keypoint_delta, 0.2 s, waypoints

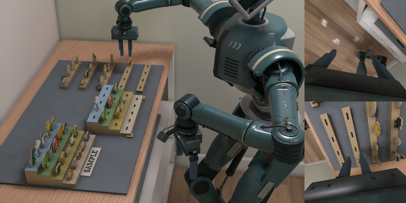R -140 1008 2024, 0 100 -1, -99 1 16, 26. L 82 999 1234, 0 100 0, -29 0 96, 110. Base. Camera 1129, -1 53 85, 100 2 0

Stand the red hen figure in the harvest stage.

R509544564501499502501499502 L499500500 B500500500
